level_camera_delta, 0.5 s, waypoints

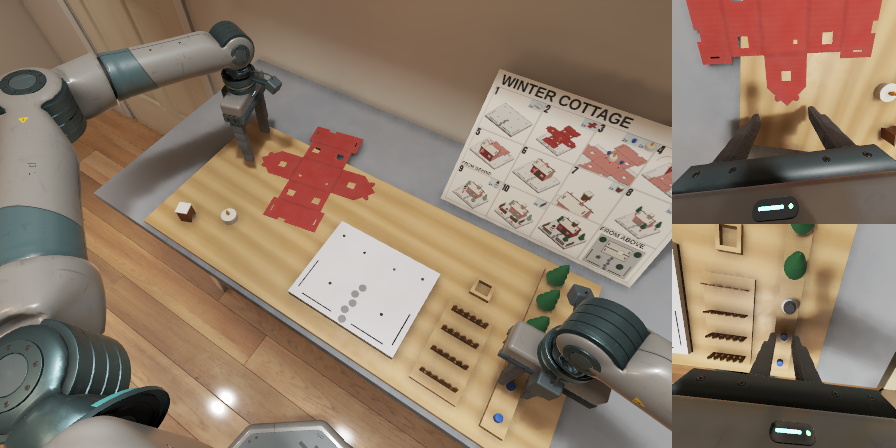R 286 703 132, 0 100 0, 83 0 -55, 29. L -213 699 699, 0 100 1, -29 1 -96, 89. Base. Camera 759, -2 84 54, 100 2 0

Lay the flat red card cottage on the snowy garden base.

R500500500 L556507470500512499500 B500500500
